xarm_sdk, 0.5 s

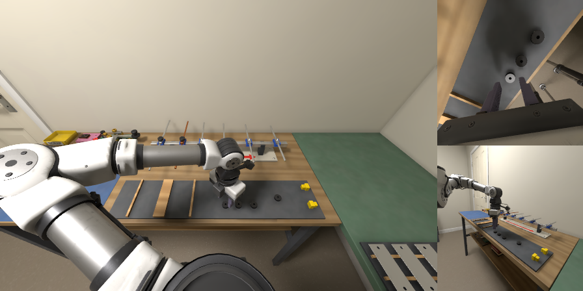R 541 -24 858, 0 0 -100, -71 -70 0, 38. Base. Head 0 42. Camera 254 0 1368, 74 0 -67, 0 -100 0
arm.set_servo_cartesian([540.7, -24.4, 858.1, 179.8, 0.2, -45.4])
arm.set_gripper_position(296)
base.move(0.0, 0.0, 0.0)
head.move(0.1, 41.9)

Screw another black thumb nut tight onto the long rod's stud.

arm.set_servo_cartesian([540.2, -24.3, 846.4, 179.8, 0.1, -45.5])
